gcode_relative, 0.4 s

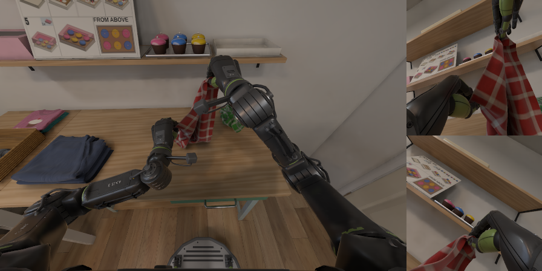R 547 -23 1243, 79 24 -57, 55 16 82, 0, tips 15 40 125, 19 53 126, 5 51 127, -12 47 121, -28 49 109. L 503 106 1074, 83 -18 -53, -56 -26 -78, 0, tips 14 -42 124, 22 -48 125, 5 -48 126, -12 -47 122, -28 -49 109. Base. Head 0 46. Camera 104 1 1431, 70 0 -72, 0 -100 0

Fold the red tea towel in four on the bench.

T1 G91 G1 X-6.9 Y-6.9 Z15.0 A-0.2 B-0.8 C0.4 S0.0
T2 G91 G1 X-9.3 Y26.6 Z37.1 A7.0 B-1.8 C-5.2 S0.0
